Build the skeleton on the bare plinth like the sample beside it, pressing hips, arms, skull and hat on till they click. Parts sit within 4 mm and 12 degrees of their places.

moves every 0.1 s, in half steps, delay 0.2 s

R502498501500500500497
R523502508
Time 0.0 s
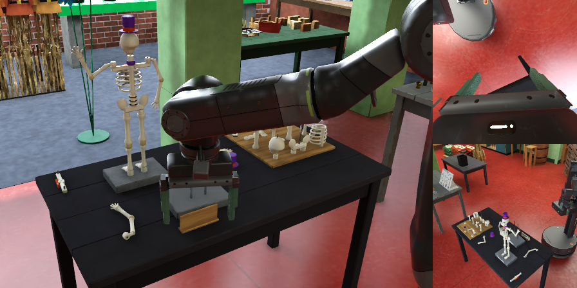C526 R492621416500600500401500485110e564523374

R554506521502500501492
R582508533
R594508540504500501496
R600510542
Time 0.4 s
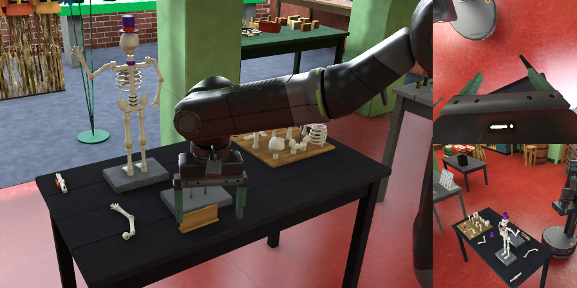C526 R497622418500600501401500485102e567522374

R602512543504500499496
R602512543
R602510543503500499495
R601510545504500499500
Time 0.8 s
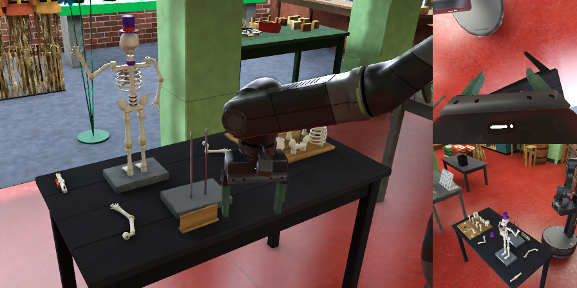C526 R517624427499600503401499485094e578520372

R601512545504500499496
R600512542
R600512542504500499496
R599512544
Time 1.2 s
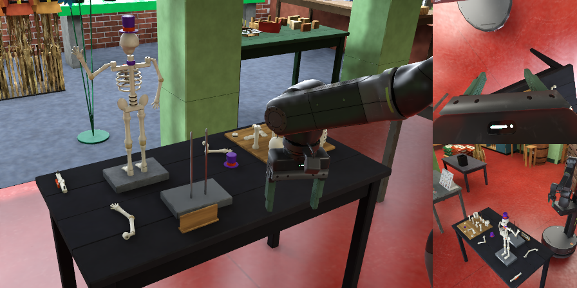C526 R541627438499600505401500484085e585519370

R601510545504500499495
R601512545
R600512542503500499496
R599512544504500499500
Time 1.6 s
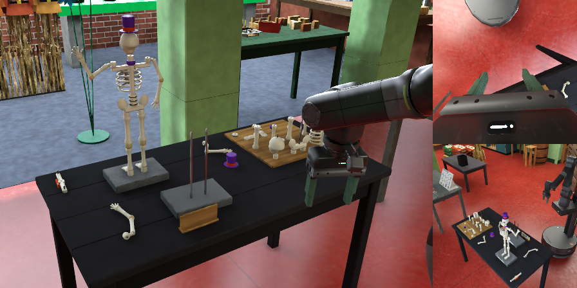C526 R563630447498600507401499484076e588519370

R601510545504500499495
R601512545
R598512546504502499496
R598512546
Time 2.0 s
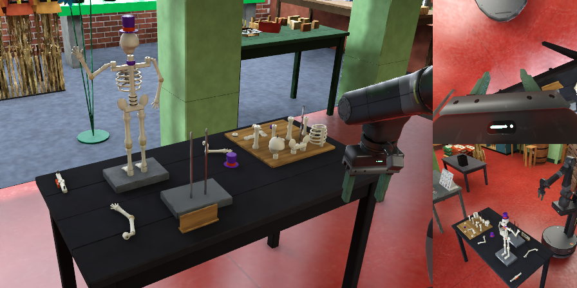C526 R584632456498600509401499484067e588519375

R601510545505500498496
R601512545
R599512544503500499495
R599512544503500499500
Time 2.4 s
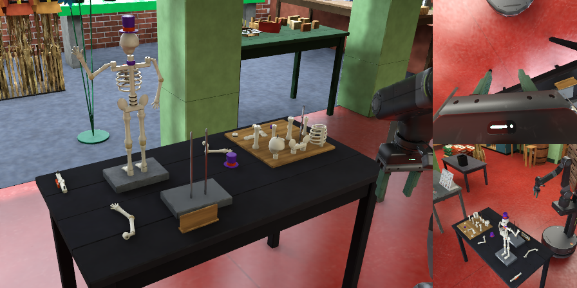C526 R602634464498599512401499485059e591521385

R601512545504500499496
R599512544
R599510544504500499496
R595510542
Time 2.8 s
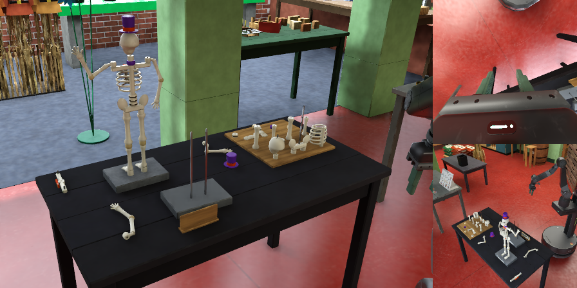C526 R624637474497599514401500485050e597524397

R592510539503500499500
R580508533503500499500
R561506524
R535504515503500499500
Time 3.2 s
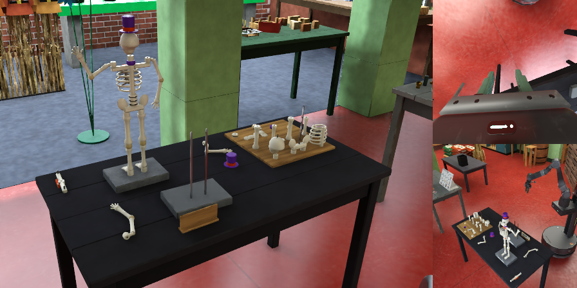C526 R647640484497599516401500484046e607529408

R513500505503500499497
hold
hold
hold
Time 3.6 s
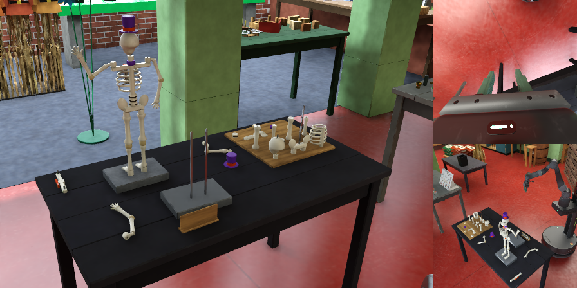C526 R654641487497599517401500484045e611532413

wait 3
R497498497
R497496497
R497496497
hold
hold
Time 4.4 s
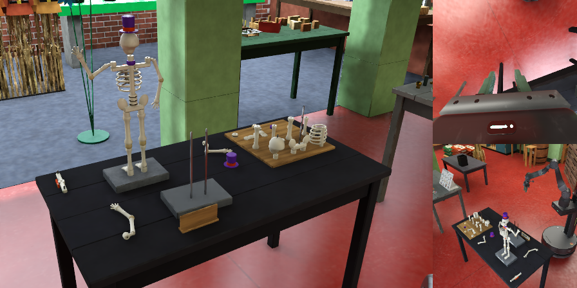C526 R654641487498598517401500484043e611532412

hold
B502499501
B506497502
B511494505
B517490508
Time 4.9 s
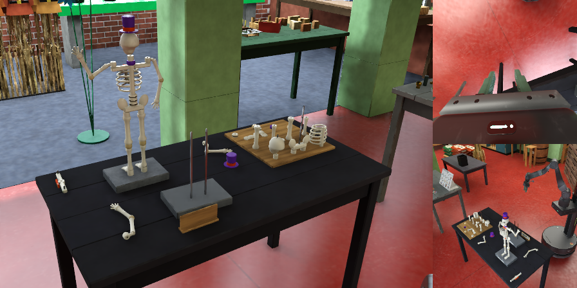C526 R653640487498598517401500484043e611532412

B523487510
B529484512
B534481515
B539478517
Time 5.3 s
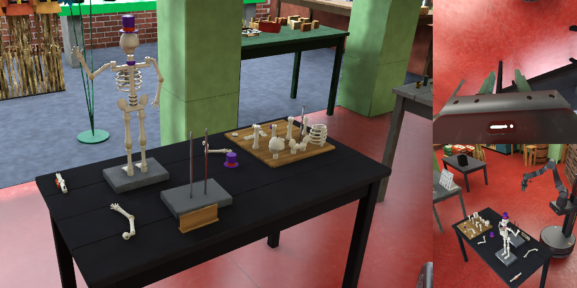C526 R653640497497598517402500482043e612532420

B543476519
B548474520
B552472522
B555470524
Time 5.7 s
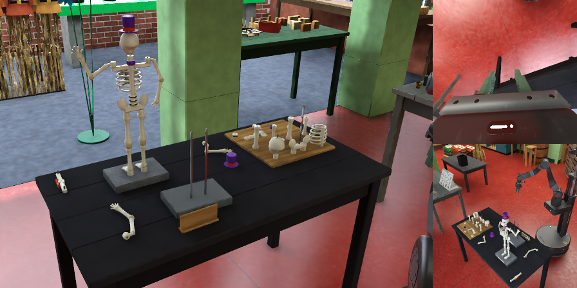C526 R652640518496598517403500477043e615532438

B558469526
B560467526
B562466527
B564466527
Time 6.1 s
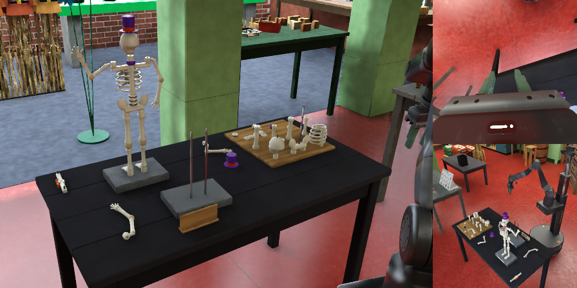C526 R649640544495598517404500471043e618532465

B565465528
B565465528
B565465529
B565465528
